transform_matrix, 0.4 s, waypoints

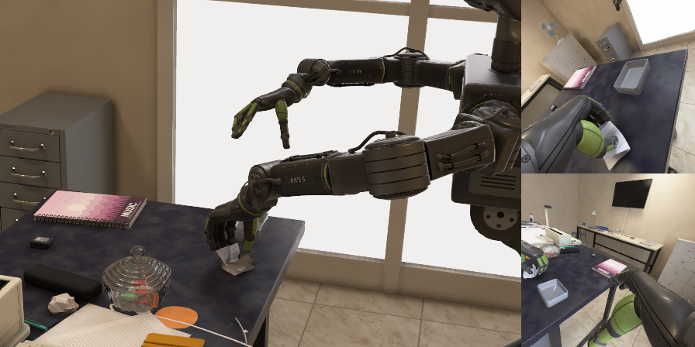R 530 -119 139, 0 55 -83, 88 40 27, 96, tips 15 -12 123, 21 106 124, 4 106 125, -13 107 122, -28 104 102. L 492 253 27, 3 -6 -100, -79 62 -6, 20, tips 15 -30 124, 21 -64 125, 4 -64 125, -13 -64 121, -28 -66 109. Camera 130 1742 756, 20 -92 -35, -97 -23 4
right matrix: -0.483 0.875 -0.001 0.530 0.730 0.404 0.552 -0.119 0.483 0.266 -0.834 0.139; gripper: 0.096; thumb: 0.015 -0.012 0.123; index: 0.021 0.106 0.124; middle: 0.004 0.106 0.125; ring: -0.013 0.107 0.122; little: -0.028 0.104 0.102
left matrix: -0.619 -0.785 0.032 0.492 -0.785 0.617 -0.056 0.253 0.024 -0.060 -0.998 0.027; gripper: 0.020; thumb: 0.015 -0.030 0.124; index: 0.021 -0.064 0.125; middle: 0.004 -0.064 0.125; ring: -0.013 -0.064 0.121; little: -0.028 -0.066 0.109

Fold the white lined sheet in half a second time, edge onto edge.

right matrix: -0.483 0.875 -0.001 0.530 0.730 0.403 0.552 -0.120 0.484 0.266 -0.834 0.138
left matrix: -0.611 -0.792 0.011 0.492 -0.792 0.611 -0.004 0.254 -0.004 -0.011 -1.000 0.034; gripper: 0.019; index: 0.021 -0.065 0.125; middle: 0.004 -0.065 0.125; little: -0.027 -0.067 0.110
